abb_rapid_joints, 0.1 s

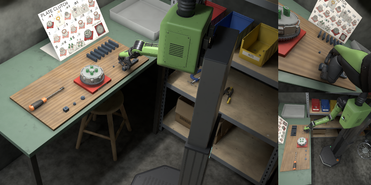R joints -6 22 86 -49 38, 440 -352 883, 0 0 -100, 87 -49 0, 5, tips 18 33 106, 18 61 108, 6 44 74, -10 40 66. Torso joints 928. Base. Camera -223 1238 2317, 24 -68 -69, -93 -37 4
MoveAbsJ [-5.8,21.7,85.7,-48.8,37.6], vmax, fine, tool0;
g_MoveTo 5.0;
Set_thumb [17.5,32.6,105.8];
Set_index [18.3,61.4,107.9];
Set_middle [6.3,43.7,74.1];
Set_ring [-10.1,40.2,66.1];
Set_torso [928.2];
Set_base [0.0,0.0,0.0];

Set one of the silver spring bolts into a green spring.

MoveAbsJ [-5.8,21.7,85.7,-48.8,37.7], vmax, fine, tool0;
g_MoveTo 0.0;
Set_thumb [17.5,36.6,106.8];
Set_index [18.3,56.4,107.9];
Set_middle [5.9,43.8,73.5];
Set_ring [-10.1,40.2,66.2];
